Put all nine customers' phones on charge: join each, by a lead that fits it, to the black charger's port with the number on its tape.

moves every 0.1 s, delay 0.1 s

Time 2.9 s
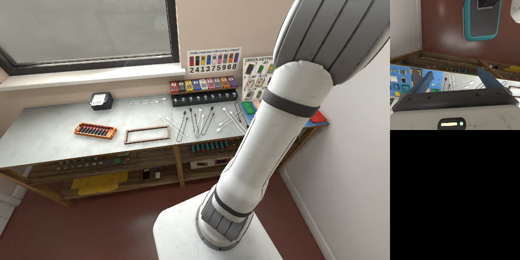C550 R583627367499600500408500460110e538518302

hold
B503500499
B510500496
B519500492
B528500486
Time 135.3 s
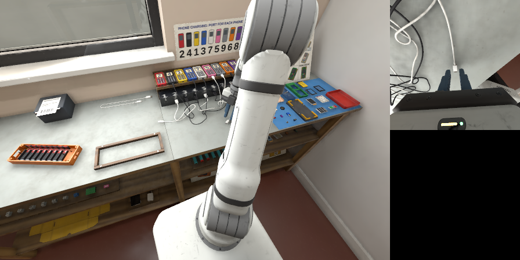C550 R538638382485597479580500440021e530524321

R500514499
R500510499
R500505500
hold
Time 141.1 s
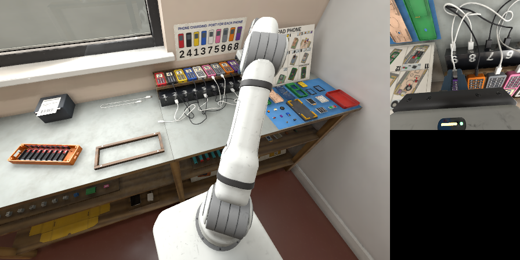C550 R560618450492597523405500469011e540546348

R501500498
hold
hold
hold
R502500495
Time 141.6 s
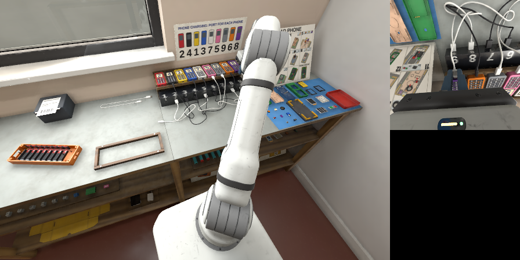C550 R561618449492597525405500469011e540544346

R503500491
R503499492
hold
hold
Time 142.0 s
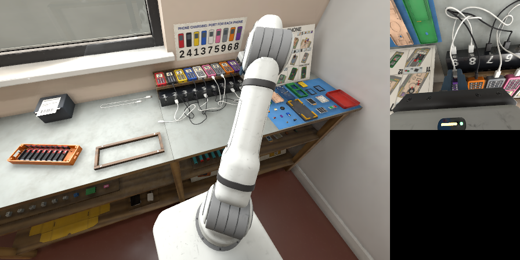C550 R562618447492597525405500469011e540542345

hold
hold
R498501504
R497501508
R497501510
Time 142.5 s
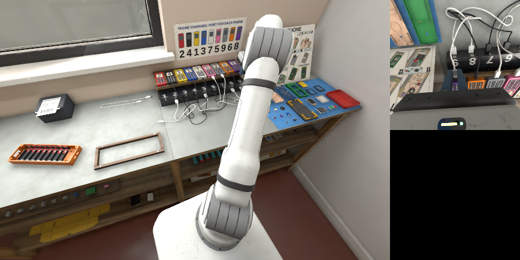C550 R562618447492597525405500469011e540542345

R497500510
R497500510
R497500510
R497500509
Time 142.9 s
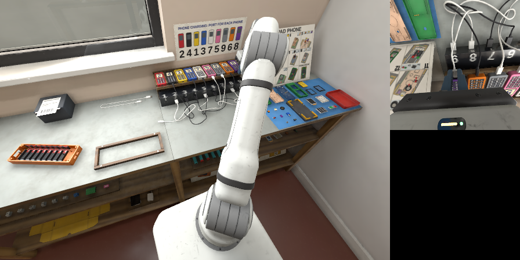C550 R560618451492597524405500469011e540546348

hold
R498500506
hold
hold
R499500502
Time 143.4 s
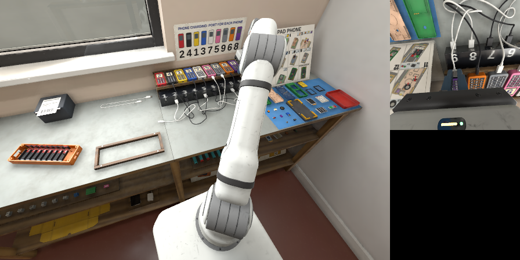C550 R560618452492597523405500469011e540547350

R500500499
R501500498
hold
hold
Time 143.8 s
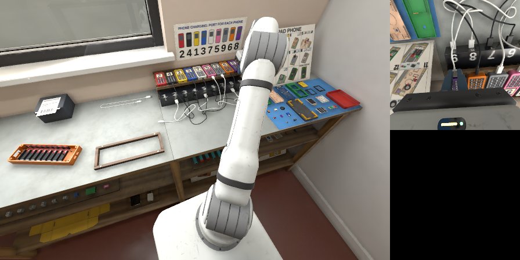C550 R560619451492597525405500469011e540545348

hold
hold
R500500499500500500514
R500500499500500500510
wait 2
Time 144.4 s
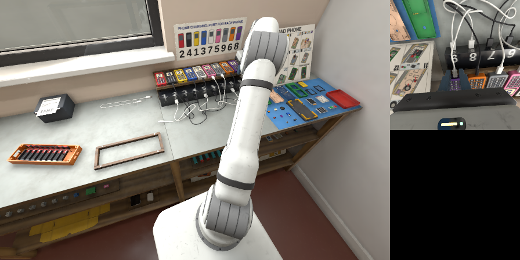C550 R560619451492597525405500469021e540545348

R500497499
R498486496500501500500
R494474489500503500500
R481473477500506501500
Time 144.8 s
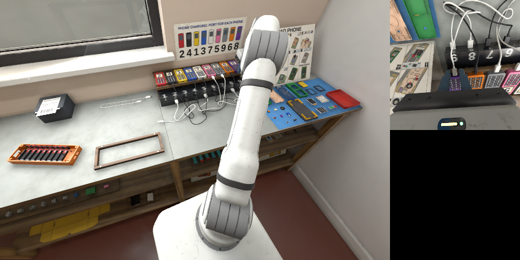C550 R560615450492597525405500470021e540544346

R467481468500509501500
R457488464499511501500
R453491466499513501500
R450495471499516502500
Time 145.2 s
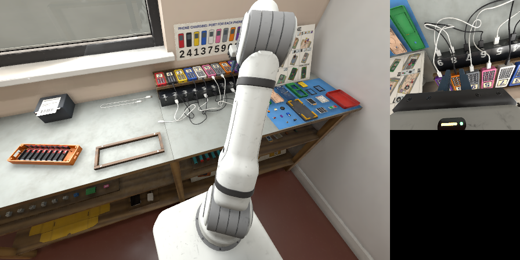C550 R546608437495597525401499483021e533532334

R448498475500518502500
R447500479500519503500
R448500481500520503500
R448501483500520503500
